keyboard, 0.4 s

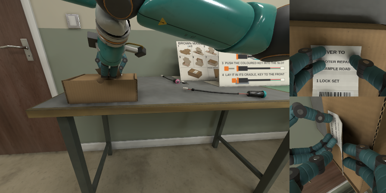R -120 25 352, -38 48 79, 4 87 -50, 14, tips 0 -16 146, 12 15 147, -12 15 146. L -130 47 434, -1 100 1, 100 1 8, 34, tips 0 26 146, 12 -25 147, -12 -25 147. Base. Head -4 20. Camera 944, 0 34 94, 100 0 0

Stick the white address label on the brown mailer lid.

R> w7 L> a1 w7
